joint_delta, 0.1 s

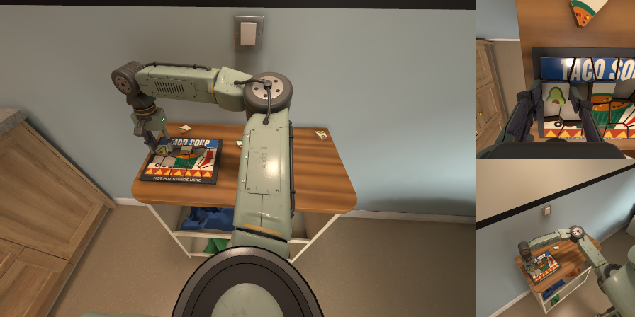R joints 8 108 -93 89 108 -87 77, 663 338 886, 0 0 -100, 7 -100 0, 47. Torso joints 614. Base. Camera 234 9 1341, 66 8 -75, 12 -99 0

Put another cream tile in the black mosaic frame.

R500498498501498502506510
